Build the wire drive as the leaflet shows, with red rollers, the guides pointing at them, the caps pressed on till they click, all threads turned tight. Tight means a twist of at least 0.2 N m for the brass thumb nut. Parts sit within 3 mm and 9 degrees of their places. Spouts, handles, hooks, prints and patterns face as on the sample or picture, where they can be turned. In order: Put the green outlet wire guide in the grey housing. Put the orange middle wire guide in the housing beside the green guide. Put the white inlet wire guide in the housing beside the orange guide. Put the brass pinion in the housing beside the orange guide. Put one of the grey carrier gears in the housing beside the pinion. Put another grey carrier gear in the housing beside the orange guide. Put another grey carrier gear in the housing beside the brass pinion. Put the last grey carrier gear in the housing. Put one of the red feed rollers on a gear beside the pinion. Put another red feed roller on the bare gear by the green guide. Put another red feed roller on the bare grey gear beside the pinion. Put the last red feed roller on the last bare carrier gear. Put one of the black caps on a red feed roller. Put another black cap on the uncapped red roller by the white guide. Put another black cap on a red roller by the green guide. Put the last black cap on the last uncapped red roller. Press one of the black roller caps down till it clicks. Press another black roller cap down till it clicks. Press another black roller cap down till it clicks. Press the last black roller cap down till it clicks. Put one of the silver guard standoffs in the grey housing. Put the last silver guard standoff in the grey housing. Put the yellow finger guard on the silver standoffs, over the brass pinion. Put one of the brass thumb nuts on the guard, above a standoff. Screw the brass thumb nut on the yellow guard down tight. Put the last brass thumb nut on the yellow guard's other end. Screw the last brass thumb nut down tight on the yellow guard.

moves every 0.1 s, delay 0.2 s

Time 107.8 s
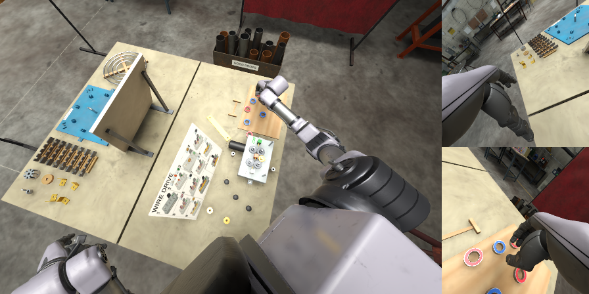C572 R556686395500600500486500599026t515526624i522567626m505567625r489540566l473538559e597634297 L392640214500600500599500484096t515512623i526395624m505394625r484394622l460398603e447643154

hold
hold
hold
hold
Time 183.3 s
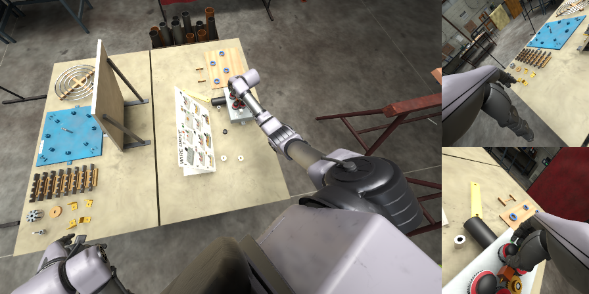C572 R520683392500600500457500590032t515524625i523571626m505570625r489540564l473538557e564637295 L390639209500600500598500482096t515512623i526395624m505394625r484394622l460398603e444642148

R489505446500495500500
R489512446499496501500
R489515447499496501500
R489519447499495500500
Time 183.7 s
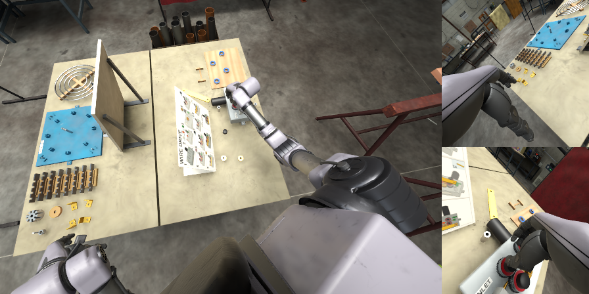C572 R516682372500600501450499587032t515524625i523571626m505570626r489540566l473538559e569646279 L390639209500600500598500482096t515512623i526395624m505394625r484394622l460398603e444642148

R490522450500495500500
R491524455500496500500
R492526460499496500500
R494523473499497500500
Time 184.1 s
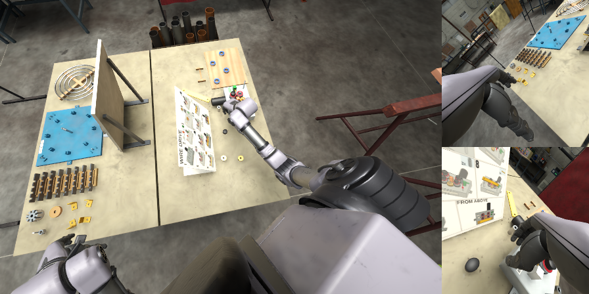C572 R511690350500600501445499583032t515524625i523571626m505570626r489540566l473538559e568651260 L390639209500600500598500482096t515512623i526395624m505394625r484394622l460398603e444642148

R497520486500498500500
R499512495
hold
R500500500
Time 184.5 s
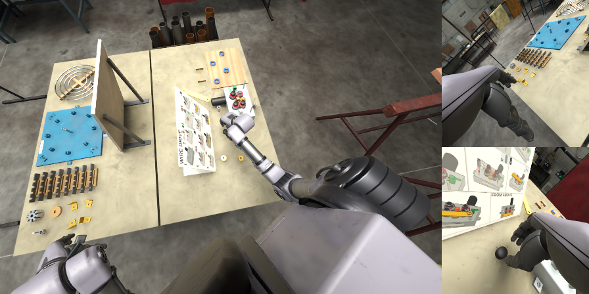C572 R509699340500600500442500581032t515524625i523571626m505570626r489540566l473538559e567652252 L390639209500600500598500482096t515512623i526395624m505394625r484394622l460398603e444642148

hold
R499501499t500499500
R497507498499500500500t500496500i500503500m500504500
R494513496
R495515497
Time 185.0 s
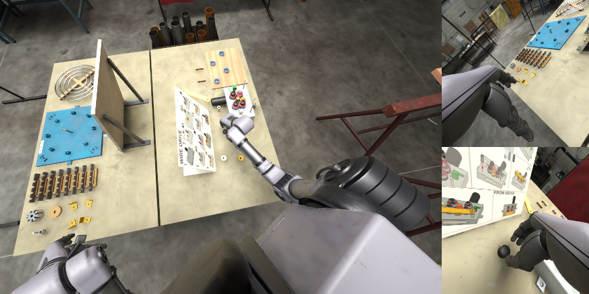C572 R509700340500600500442500581032t515523625i523571626m505571626r489540566l473538559e566652252 L390639209500600500598500482096t515512623i526395624m505394625r484394622l460398603e444642148

R498514498
R501511500
R501507500
R500504500
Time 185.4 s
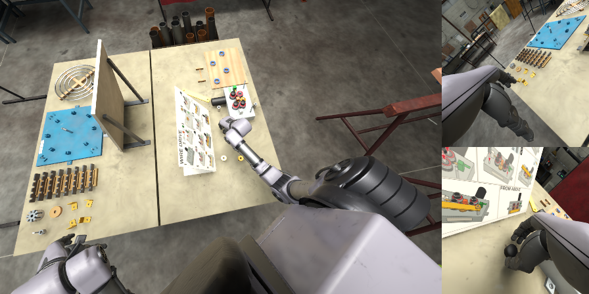C572 R507706339500600500442500581039t515520625i523573626m505574626r489540566l473538559e565652251 L390639209500600500598500482096t515512623i526395624m505394625r484394622l460398603e444642148

hold
hold
hold
Rt500505500i499495500m500496500
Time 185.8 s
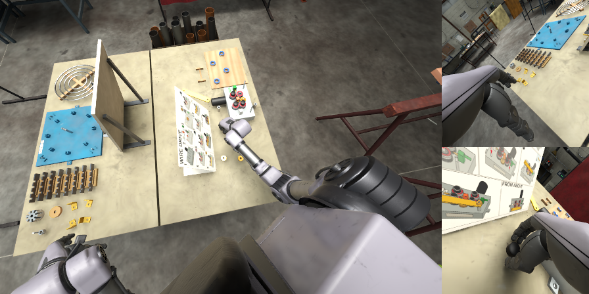C572 R508707339500600500442500581039t515520625i523573626m505574626r489540566l473538559e564652251 L390639209500600500598500482096t515512623i526395624m505394625r484394622l460398603e444642148

Rt500507500i499493500m500494500
Ri499493500
Rt500505500i499493500m500494500
Rt500505500i499493500m500494500
Rt500500499i500497499m500494500
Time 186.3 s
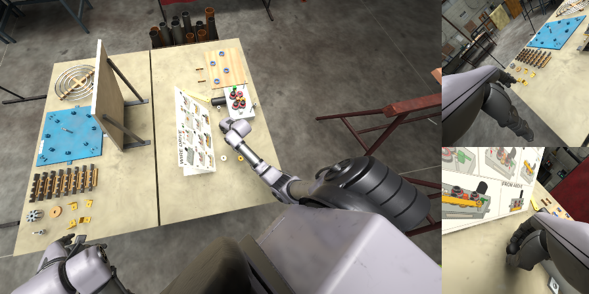C572 R508707339500600500442500581025t515526625i522566626m505568626r489540566l473538559e564652251 L390639209500600500598500482096t515512623i526395624m505394625r484394622l460398603e444642148

Rt501502499i500496499m500499499
Rt501509498i500494498m500498498r500500499
Rt501516497i499492498m500496498r500500497l500500498
Rt502518496i499491498m500494498
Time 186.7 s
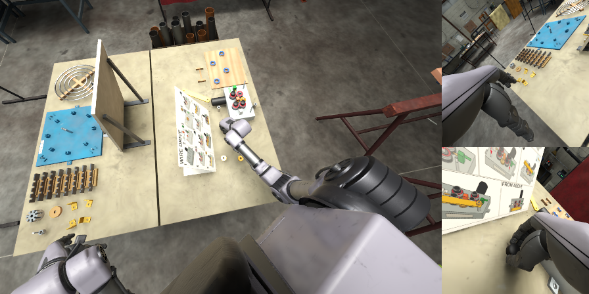C572 R508707339500600500442500581023t515526624i522563626m505565625r489540566l473538559e564652251 L390639209500600500598500482096t515512623i526395624m505394625r484394622l460398603e444642148

R500494500i499491497r500500497l500500497
R501485500t502515496i499490497r500500497
R506473502500498500500l500500498
R513462506500497500500r500500497l500500498
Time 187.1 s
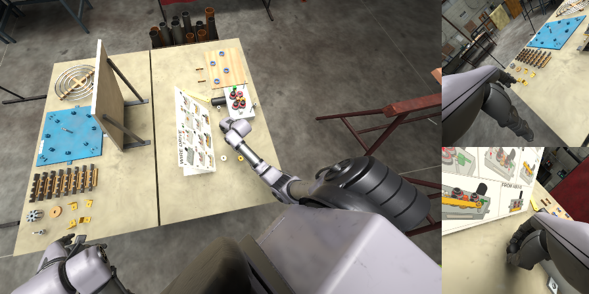C572 R508704339500600500442500581021t514528625i522563626m505565625r489540562l473538556e565652251 L390639209500600500598500482096t515512623i526395624m505394625r484394622l460398603e444642148

R521458516500496500500
R525462527500495500500r500501497l500501498
R526470539500495500500
R524476547500496500500r500501498l500501498
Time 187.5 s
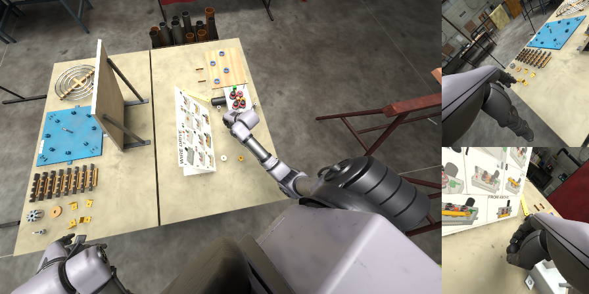C572 R515689345500600500437500578021t514528625i522563626m505565625r488541558l473538554e576650260 L390639209500600500598500482096t515512623i526395624m505394625r484394622l460398603e444642148

R520483551499497500500
R516488552499497500500
R515492554500497500500r500501499l500501499
R513495555501497500500
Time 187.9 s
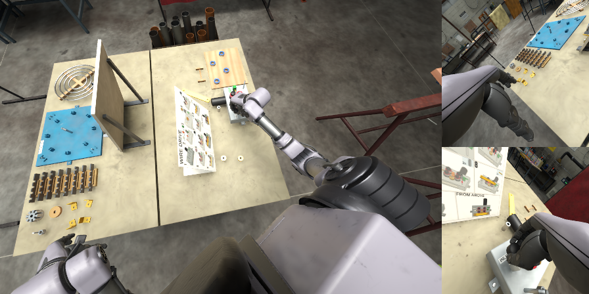C572 R524681365500600499433501574021t514528625i522563626m505565625r488542556l473539552e586641281 L390639209500600500598500482096t515512623i526395624m505394625r484394622l460398603e444642148

R512498554501497500500
R510501551501497500500
R507506540
R504510527501498500500
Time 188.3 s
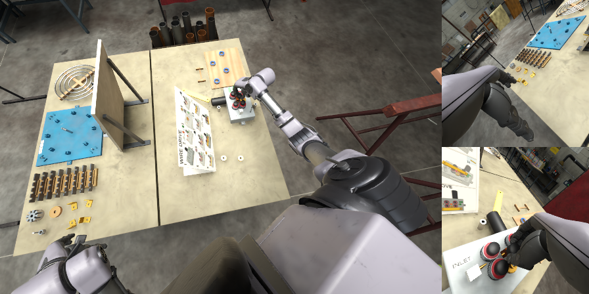C572 R530680388500600499430501571021t514528625i522563626m505565625r488543556l472540551e579633298 L390639209500600500598500482096t515512623i526395624m505394625r484394622l460398603e444642148

R502510514
R501506505
hold
hold
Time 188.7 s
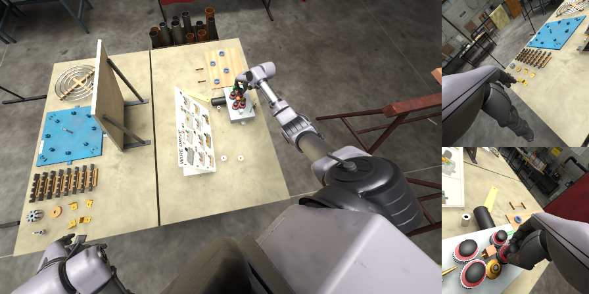C572 R531683396499600499429500570021t514528625i522563626m505565625r488543556l472540551e573630303 L390639209500600500598500482096t515512623i526395624m505394625r484394622l460398603e444642148

hold
R499503500500500499500
R498506499
R498507499
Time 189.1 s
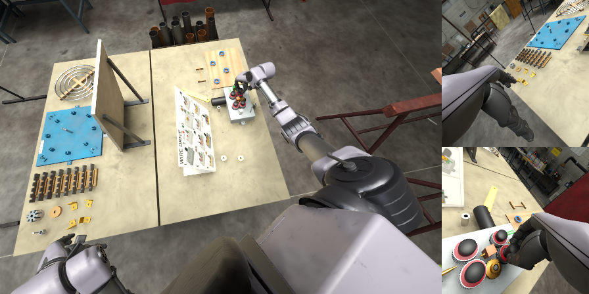C572 R531684396500600500429500570021t514528625i522563626m505565625r488543556l472540551e573630303 L390639209500600500598500482096t515512623i526395624m505394625r484394622l460398603e444642148

R500506500
R500506501
R500506500
R500505499
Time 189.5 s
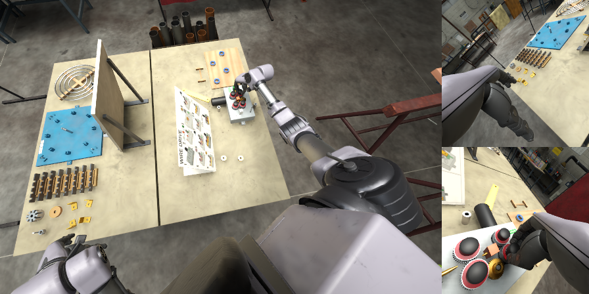C572 R531686396500600500429501570021t514528625i522563626m505565625r488543556l472540551e571630303 L390639209500600500598500482096t515512623i526395624m505394625r484394622l460398603e444642148

hold
hold
hold
Rt501508498i500495499m500497499
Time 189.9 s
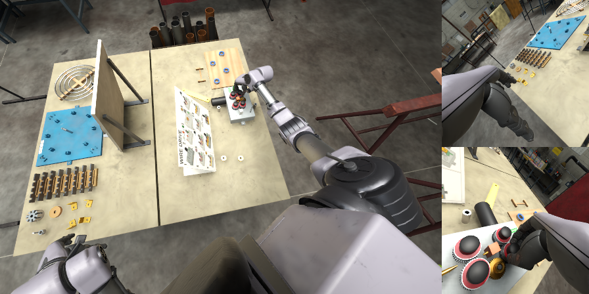C572 R531688396501600500429501570021t514528625i522563626m505565625r488543556l472540551e571630303 L390639209500600500598500482096t515512623i526395624m505394625r484394622l460398603e444642148

Rt501500500i500499500m500499500
Rt500499500i500501500m500501500
hold
Rt500499500i500501500m500501500
Ri500501500m500501500
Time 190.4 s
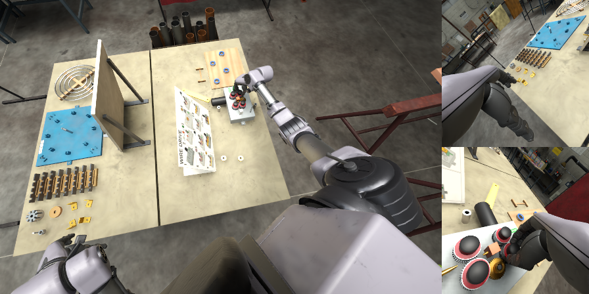C572 R531688396500600500429501570024t514526625i522564626m505566625r488543556l472540551e571631303 L390639209500600500598500482096t515512623i526395624m505394625r484394622l460398603e444642148

Rt500496500i500505500m500505500r500500501
Rt501497500i501506500r500498505l500499504
Rt501498500i500504499m500503500r500499505
Rt501500500m500500499r500499505l500499505
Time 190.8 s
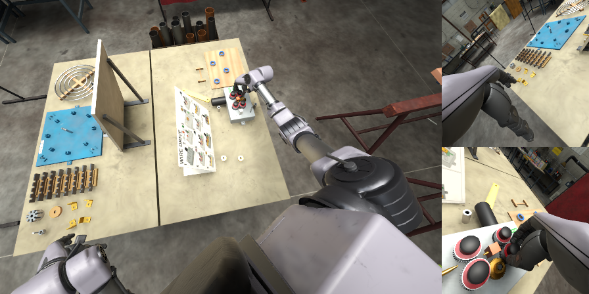C572 R531688395500600500429501570030t514524625i522568626m505569625r488542556l472540552e571631303 L390639209500600500598500482096t515512623i526395624m505394625r484394622l460398603e444642148

Rm500499500r500499505l500499504
Rr500499505l500499504
R500497501t500501500
R500492500
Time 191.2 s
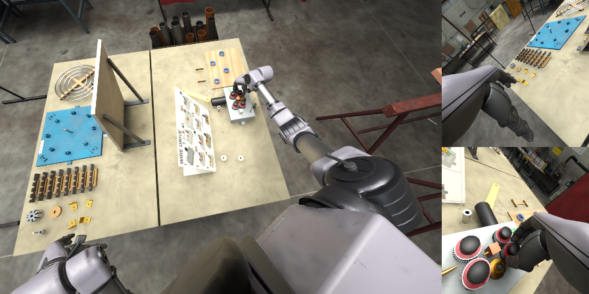C572 R531688395500600500429501570032t515523625i523570625m505570625r489540564l473538558e571631303 L390639209500600500598500482096t515512623i526395624m505394625r484394622l460398603e444642148

R500488500
R500489500
R500491500
hold
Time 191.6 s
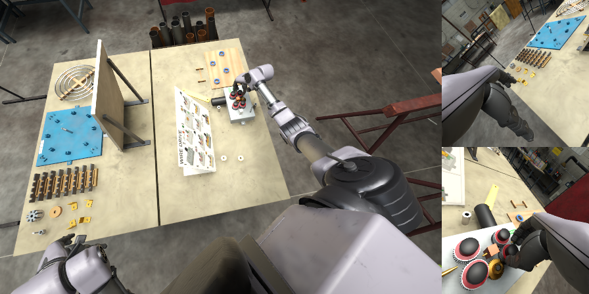C572 R530684395500600500429501570031t515524625i523570625m505570625r489540566l473538560e572630303 L390639209500600500598500482096t515512623i526395624m505394625r484394622l460398603e444642148

hold
hold
hold
Rt500504500i500497500m500496500
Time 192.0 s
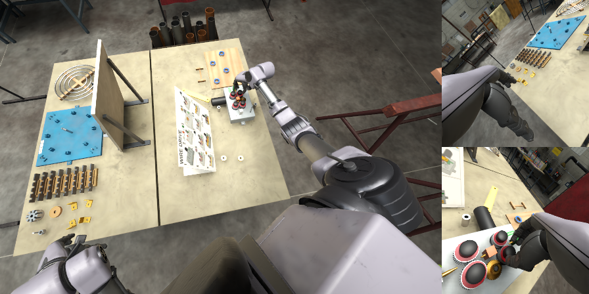C572 R530683395501600500429501570031t515524625i523570625m505570625r489540566l473538560e573630303 L390639209500600500598500482096t515512623i526395624m505394625r484394622l460398603e444642148

Rt500506500i500495500m500495500
Rt500506500m500495500
Rt500505500i500495500m500494500
Rt500505500i500495500m500495500
Rt500505500i500495500m500494500
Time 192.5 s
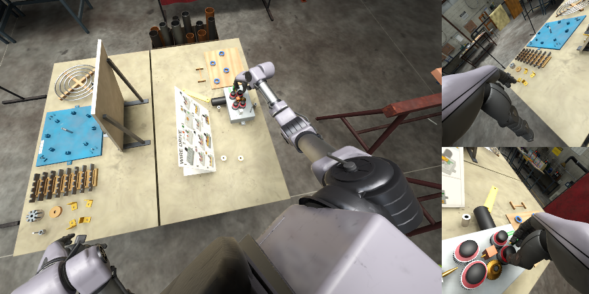C572 R530683395500600500429501570020t515530625i522566625m505565626r489540566l473538560e573630303 L390639209500600500598500482096t515512623i526395624m505394625r484394622l460398603e444642148

Rt500505500i500495500m500494500
Rt500505500i500495500m500494500
Rt500506500i500495500m500494500
Rt500506500i499495500m500494500
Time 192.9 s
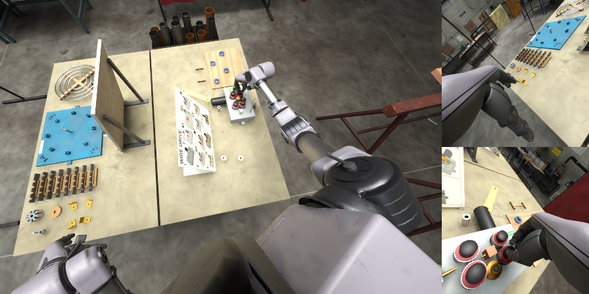C572 R530683395500600500429501570008t515536625i522559625m505557626r489540566l473538560e573630303 L390639209500600500598500482096t515512623i526395624m505394625r484394622l460398603e444642148

Rt500505500i499494500
Rt500503499i500498499m500498499
R501502501t500508497i500496498m500496498r500500499l500500499
R502505502501500500500t500507498m500497499r500500497l500500497
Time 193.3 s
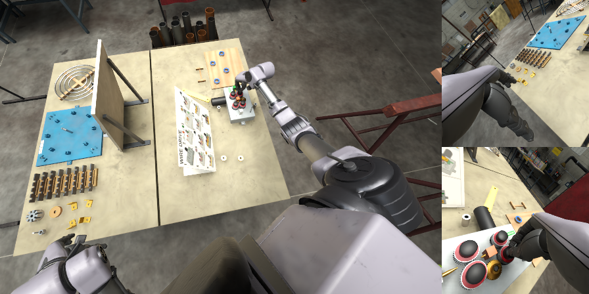C572 R530683395500600500429501570000t515541625i521553626m505551626r489540566l473538560e573630303 L390639209500600500598500482096t515512623i526395624m505394625r484394622l460398603e444642148

R503508501501500501500i500498500m500498499
R502509498t501505499r500500497l500500498
R502513496t501510497i500495499m500496498r500501498l500501498
R502516495t501512495i499493497m500494497r500501497
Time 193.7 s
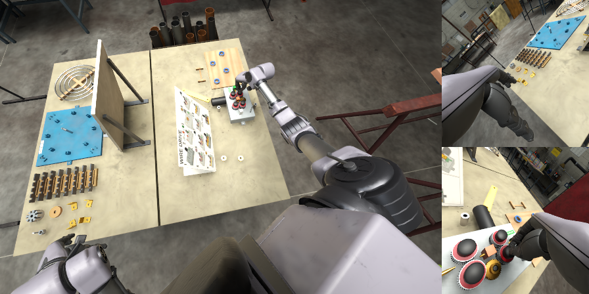C572 R531684396500600501429499570000t516543625i521554626m505550625r489540563l473538557e573630303 L390639209500600500598500482096t515512623i526395624m505394625r484394622l460398603e444642148

R502518494t500508497i500495498m500496498l500501498
hold
Rt500513495i499493497m500496497r500501498l500501498
hold
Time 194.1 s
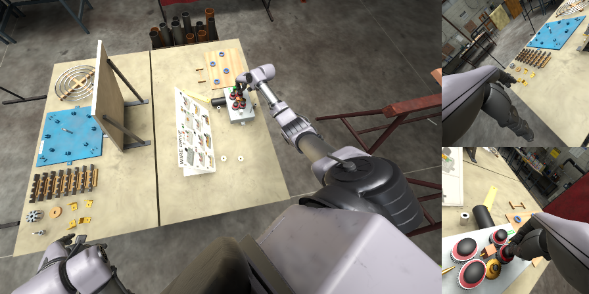C572 R531684396499600501429499570000t516543624i521553625m505549625r488541560l473539555e574631302 L390640209500600500598500482096t515512623i526395624m505394625r484394622l460398603e445642148

Rt500514495i499492497r500501498l500501498
R501511496t500515494m500496498r500501498
R500502499l500500498
R493495499l500500499
R481491497r500500499
